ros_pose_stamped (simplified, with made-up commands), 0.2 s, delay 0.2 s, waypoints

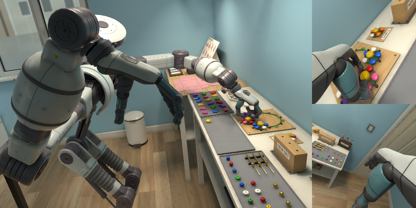R 475 -702 1300, 0 0 -100, 100 0 0, 119, tips 21 -14 152, 30 130 154, 6 130 155. L 848 86 883, -1 0 -100, -95 30 1, 19, tips 24 -30 133, 25 -86 135, 9 -54 93. Camera 611 -1231 1546, -19 91 -37, 98 15 -13
right_pose: {position: {x: 0.4753, y: -0.7023, z: 1.2998}, orientation: {x: 0.707, y: 0.707, z: 0.001, w: 0.001}}
right_gripper: {position: 0.1190}
right_thumb: {thumb_x: 0.0213, thumb_y: -0.0136, thumb_z: 0.1519}
right_index: {index_x: 0.0299, index_y: 0.1296, index_z: 0.1536}
right_middle: {middle_x: 0.0057, middle_y: 0.1303, middle_z: 0.1545}
left_pose: {position: {x: 0.8481, y: 0.0862, z: 0.8834}, orientation: {x: 0.590, y: -0.808, z: -0.003, w: 0.005}}
left_gripper: {position: 0.0193}
left_thumb: {thumb_x: 0.0243, thumb_y: -0.0303, thumb_z: 0.1327}
left_index: {index_x: 0.0254, index_y: -0.0859, index_z: 0.1355}
left_middle: {middle_x: 0.0086, middle_y: -0.0542, middle_z: 0.0929}

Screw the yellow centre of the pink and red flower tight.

right_pose: {position: {x: 0.4757, y: -0.7019, z: 1.2997}, orientation: {x: 0.706, y: 0.708, z: 0.001, w: 0.001}}
right_thumb: {thumb_x: 0.0212, thumb_y: -0.0135, thumb_z: 0.1519}
right_index: {index_x: 0.0300, index_y: 0.1295, index_z: 0.1536}
right_middle: {middle_x: 0.0057, middle_y: 0.1302, middle_z: 0.1545}
left_pose: {position: {x: 0.8461, y: 0.0861, z: 0.8834}, orientation: {x: 0.851, y: -0.525, z: -0.005, w: -0.002}}
left_gripper: {position: 0.0194}
left_thumb: {thumb_x: 0.0243, thumb_y: -0.0301, thumb_z: 0.1327}
left_index: {index_x: 0.0254, index_y: -0.0858, index_z: 0.1355}
left_middle: {middle_x: 0.0087, middle_y: -0.0542, middle_z: 0.0924}
